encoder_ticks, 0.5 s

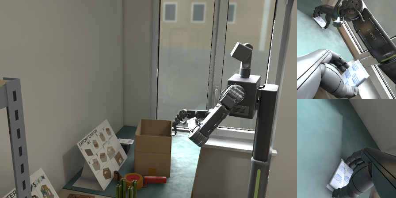R joints 27 12 -15 61 -151 49 151, 608 -200 814, 6 -10 -99, 87 49 0, 60, tips 12 4 105, 18 76 105, 3 77 106, -10 72 102, -23 75 92. L joints 31 27 -72 105 -112 34 -108, 329 -126 957, -55 -80 -23, -77 39 50, 43, tips 13 -11 105, 18 -66 105, 3 -66 105, -10 -63 102, -24 -62 92. Torso joints 841. Base. Camera -201 1871 1714, 43 -86 -26, -89 -45 2
2352,2189,1873,2745,330,2601,3763,60,12,4,105,18,76,105,3,77,106,-10,72,102,-23,75,92,2402,2355,1229,3244,772,2432,822,43,13,-11,105,18,-66,105,3,-66,105,-10,-63,102,-24,-62,92,841,0,0,2048

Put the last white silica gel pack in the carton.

2344,2205,1888,2863,331,2704,3812,45,12,13,105,18,70,106,3,76,106,-10,70,102,-23,75,92,2407,2360,1230,3251,765,2441,827,28,13,-19,104,18,-61,105,3,-64,105,-10,-62,102,-23,-61,92,841,0,0,2048
